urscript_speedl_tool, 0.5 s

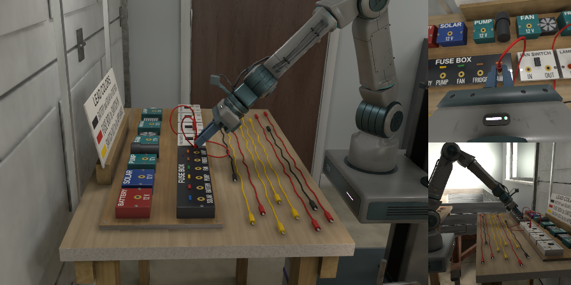R -25 411 1075, -68 73 -5, -8 0 100, 11. Base. Camera 1266, 1 36 93, 100 -3 0

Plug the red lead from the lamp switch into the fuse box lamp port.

speedl(in_tool([-0.016, 0.000, 0.016, 0.00, 0.01, -0.01]), a=5)
rq_move(255)
set_base([0.000, 0.000, 0.000])
